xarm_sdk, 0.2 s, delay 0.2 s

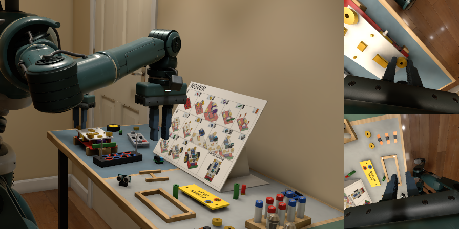R 279 -420 220, 0 0 -100, -100 -10 0, 19. L 315 300 76, 0 0 -100, -54 84 0, 24. Base. Camera -180 -1287 471, 48 85 -20, 87 -48 5
right.set_servo_cartesian([279.4, -420.3, 220.5, -179.9, 0.2, -84.5])
right.set_gripper_position(150)
left.set_servo_cartesian([315.5, 299.7, 75.5, 180.0, -0.3, -147.6])
left.set_gripper_position(183)
base.move(0.0, 0.0, 0.0)

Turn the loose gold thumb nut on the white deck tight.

right.set_servo_cartesian([279.4, -420.3, 220.4, -179.9, 0.2, -84.5])
left.set_servo_cartesian([315.4, 299.7, 75.7, 180.5, 0.0, -203.6])
left.set_gripper_position(98)
base.move(0.1, 0.0, 0.0)
